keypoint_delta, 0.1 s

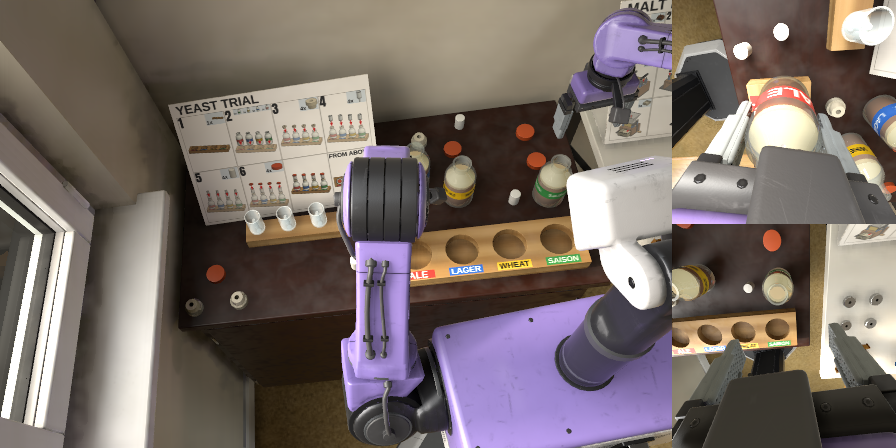R 362 908 662, 0 100 0, 99 0 17, 94. L -6 1044 529, -1 100 1, 17 -1 99, 68. Base. Camera 1193, -10 88 47, 99 11 0

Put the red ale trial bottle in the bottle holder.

R500500499500499501500500501 L543513500486499491513500509 B500500500
